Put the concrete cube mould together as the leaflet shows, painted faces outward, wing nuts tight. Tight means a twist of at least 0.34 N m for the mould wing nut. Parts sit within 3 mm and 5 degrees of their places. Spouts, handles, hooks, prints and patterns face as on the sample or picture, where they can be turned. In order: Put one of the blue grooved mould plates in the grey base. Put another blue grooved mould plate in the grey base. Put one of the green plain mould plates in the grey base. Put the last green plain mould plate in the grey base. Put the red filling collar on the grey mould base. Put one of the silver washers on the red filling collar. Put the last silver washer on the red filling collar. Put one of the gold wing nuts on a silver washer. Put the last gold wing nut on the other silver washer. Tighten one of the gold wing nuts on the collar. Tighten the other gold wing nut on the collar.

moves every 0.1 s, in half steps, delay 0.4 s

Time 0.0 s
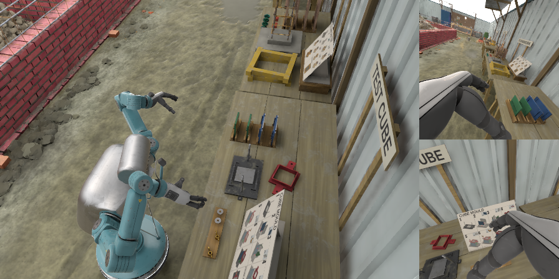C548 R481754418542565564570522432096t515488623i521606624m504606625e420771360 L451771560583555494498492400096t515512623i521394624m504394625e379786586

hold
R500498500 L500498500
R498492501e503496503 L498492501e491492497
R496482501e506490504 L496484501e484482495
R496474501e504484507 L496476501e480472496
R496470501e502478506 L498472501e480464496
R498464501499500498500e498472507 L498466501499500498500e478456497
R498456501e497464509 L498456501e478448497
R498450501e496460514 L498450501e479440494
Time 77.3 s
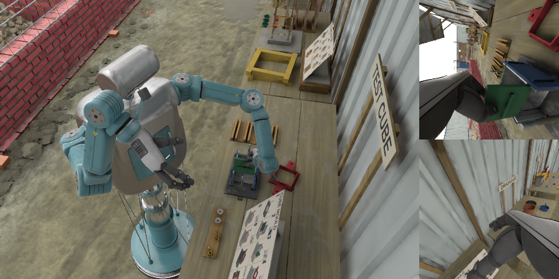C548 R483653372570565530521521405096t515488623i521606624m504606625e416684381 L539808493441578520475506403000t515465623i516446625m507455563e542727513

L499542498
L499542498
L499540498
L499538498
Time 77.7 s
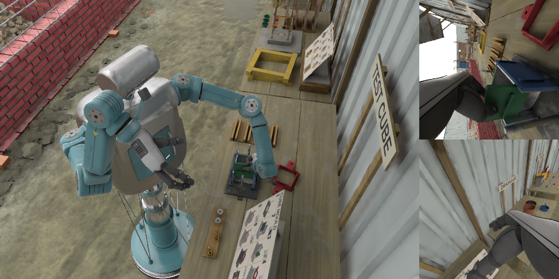C548 R483653372570565530521521405096t515488623i521606624m504606625e416684381 L539817493441578520475506403000t515465623i516446625m507455563e540732509

L501528497e491516480
L501518497
L501510497
L499508498
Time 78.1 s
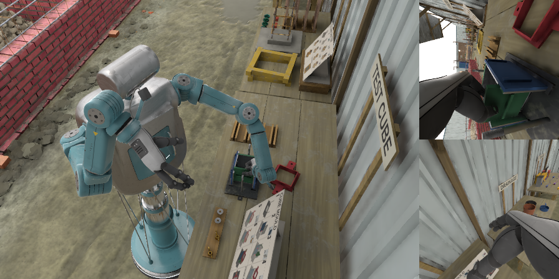C548 R483653372570565530521521405096t515488623i521606624m504606625e416684381 L539826493441578520475507403000t515465623i516446625m507455563e538739505

L499504498
hold
hold
L499500498t501489496i502513495
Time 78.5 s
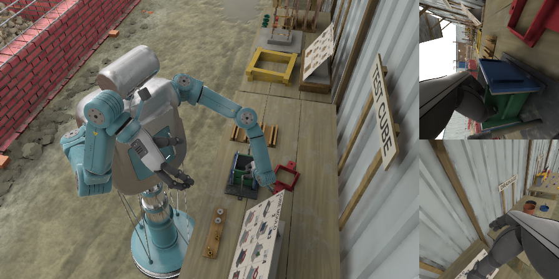C548 R483653372570565530521521405096t515488623i521606624m504606625e416684381 L539831493441578520475506403000t515465623i516446625m507455563e536742502

Lt500501500i500501500
Li500499500
Lt500502500i500499500
Lt500502500i500499499
Lt500503500i500498499
Lt500508500i499489499m500501504
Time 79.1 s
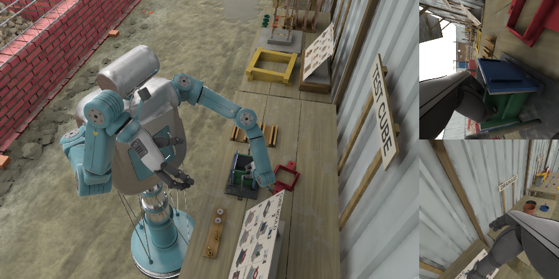C548 R483653372570565530521521405096t515488623i521606624m504606625e416684381 L539831493441578520475506403000t515465623i516445626m507455563e535743502

Lt501506501i499488499
Lt500503501i499492500m499501508
Li500498500
L501494502
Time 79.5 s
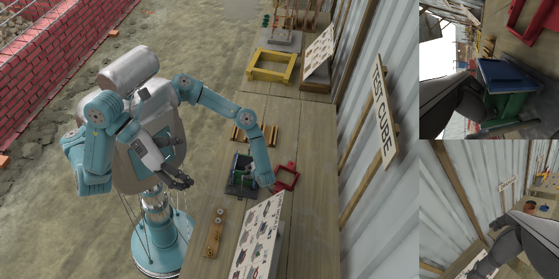C548 R483653372570565530521521405096t515488623i521606624m504606625e416684381 L539831493441578520475506403004t514468623i516442626m507455563e535743502

L501480502i500502500m500500502
L500468500t501500500m500500502
L500464500m500500502
L503460501m500500502
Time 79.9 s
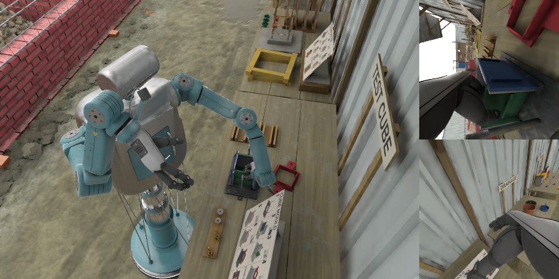C548 R483653372570565530521521405096t515488623i521606624m504606625e416684381 L539831493441578520475506403014t515473624i515432625m506457570e535743502

L507458502m500499502
L516450503
L527438504
L532432506
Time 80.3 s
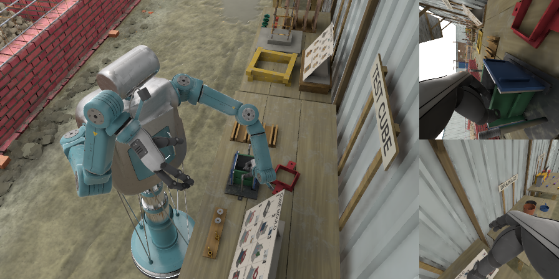C548 R483653372570565530521521405096t515488623i521606624m504606625e416684381 L539825493441578520475506403013t515473625i515433625m506457572e538738505

L532436508
L528448508e508466510
L523462505
L513478502
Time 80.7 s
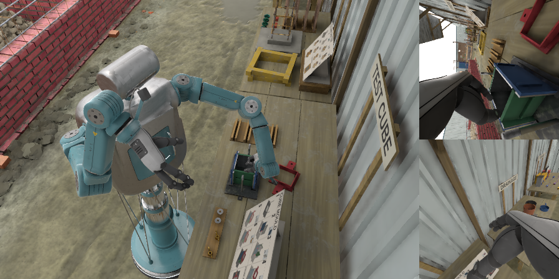C548 R483653372570565530521521405096t515488623i521606624m504606625e416684381 L543815493441579520475506403013t515473625i515433625m506456574e541731509

hold
hold
hold
L500500500 B498502499
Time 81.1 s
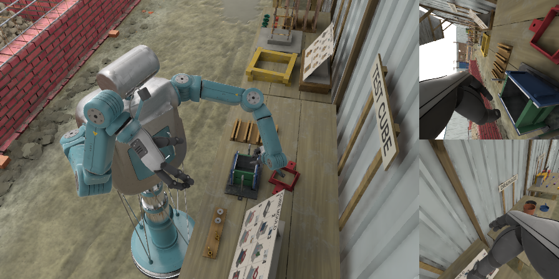C548 R483653372570565530521521405096t515488623i521606624m504606625e416684381 L549803495441578520475506403013t515473625i515433625m506456574e542724512

B493508495
B486516489
B479525483
B472533478
B467539475
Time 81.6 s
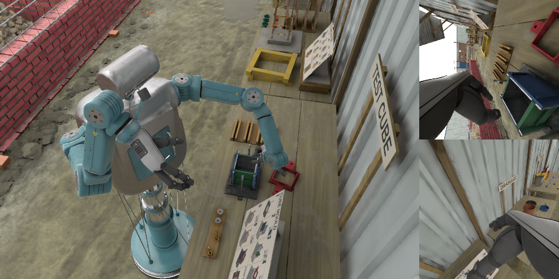C548 R483653372570565530521522405096t515488623i521606624m504606625e416684382 L549802495441578520475506403013t515473625i515433625m506456574e543724513

B464543472
B461547469
B460549467
B459549467
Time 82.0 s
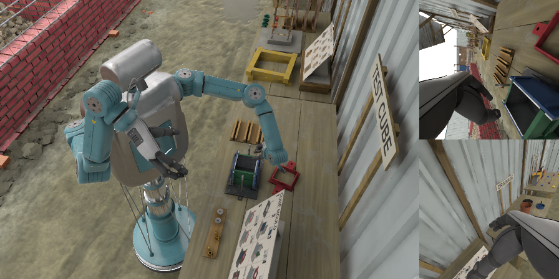C548 R479653382571565527516522404096t515488623i521606624m504606625e413684396 L551802502442578523470506405013t515473625i515433625m506456574e546724520

B460547469
B463545471
B467540473
B471534476
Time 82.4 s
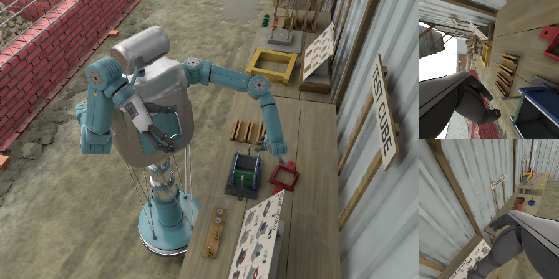C548 R473653404574565520507521403096t515488623i521606624m504606625e409684423 L557802516445578529461506408013t515473625i515433625m506456574e553724534

B477528481
B483520487
B490511493
hold
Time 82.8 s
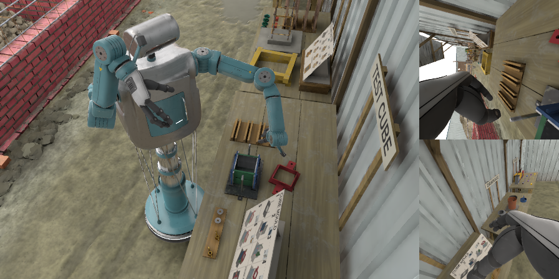C548 R470653426575565513498521402096t515488623i521606624m504606625e407684450 L563802530448578533453506412013t515473625i515433625m506456574e561724548

hold
hold
hold
hold
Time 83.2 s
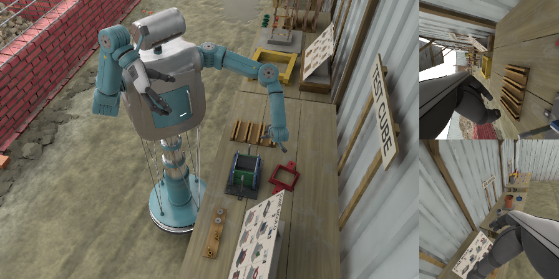C548 R469653436575565509494521402096t515488623i521606624m504606625e407684463 L567802536449578536449506414013t515473625i515433625m506456574e565724554

hold
hold
hold
Lt500504501i500494501m500500502
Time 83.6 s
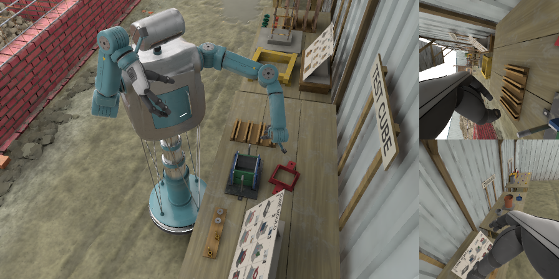C548 R469653435575565509494522403096t515488623i521606624m504606625e407684463 L566802535449578536449506414013t515473625i515433625m506456574e565724554

Lt499521502i500475499m499495515
Lt499541497i500454492m498466538
Lt500552485i504450484m497436536
Lt500543481i503462483m499423517
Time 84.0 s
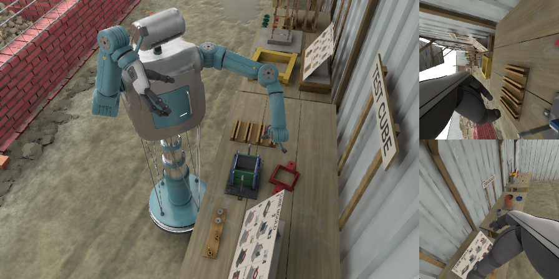C548 R469653435575565509494521403096t515488623i521606624m504606625e407684463 L566802535449578536449506414013t515473625i515433625m506456574e565724554

Lt500526484i504480488m500447499
Lt500510491i503492494m501475494
Lt500504496m500490495
Lt500499500i501501501m500498500
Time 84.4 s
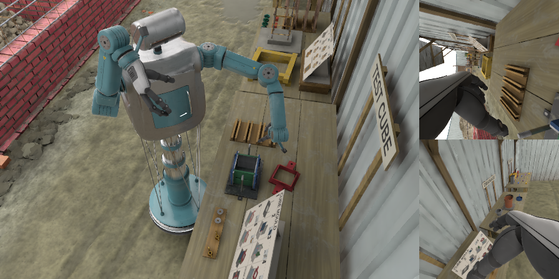C548 R469653435575565509494521403096t515488623i521606624m504606625e407684463 L567802535449578536449506414087t515511623i516390619m504427612e565724554

L504504494499504498500t500493507i501507507m500506506
L510510486497510497500t500488509i501511509m500511509
L518518477496520495500t500489508i500511509m500507506
L522522471495528491500t500493505i500506505m500505504
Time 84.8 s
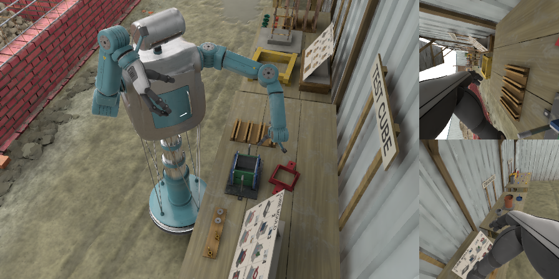C548 R469653435575565509494521403096t515488623i521606624m504606625e407684463 L567802535449578536449506414096t515536607i520371607m504373610e565724554

L525526468490536489500t500499502i500501500m500501500
L526528466487542487500t500500499i500505501m500504501
L526528466485548488500t500505496i500502501m500501501
L526528466484552489500t500499500
